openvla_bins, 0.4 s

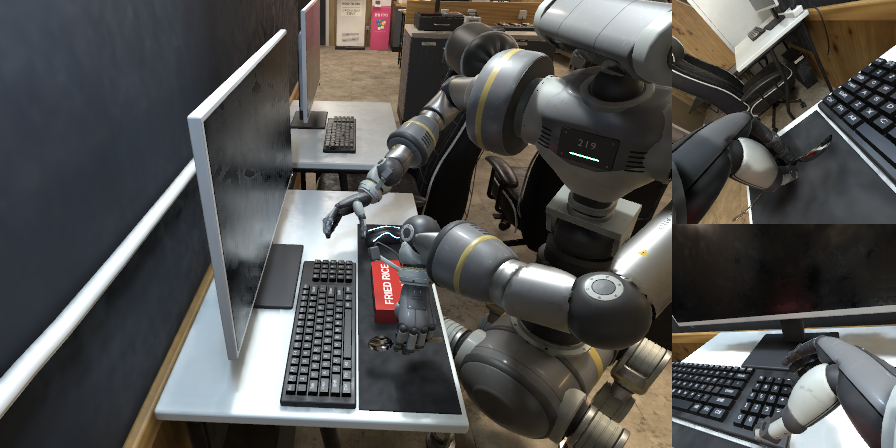R 23 23 1020, -7 93 -35, -100 -6 5, 70, tips 12 -2 104, 18 81 106, 3 80 105, -10 81 102, -23 80 90. L 115 218 776, -12 84 52, 2 -53 85, 0, tips 13 -32 104, 17 -43 105, 4 -43 105, -11 -40 102, -23 -40 92. Camera 1380, 1 -85 -52

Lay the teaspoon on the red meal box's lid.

128 128 128 128 128 128 221 128 128 128 128 128 128 128 128 128 128 128 128 128 128 128 130 115 136 128 141 136 0 128 128 128 128 128 128 128 128 128 128 128 128 128 128 128
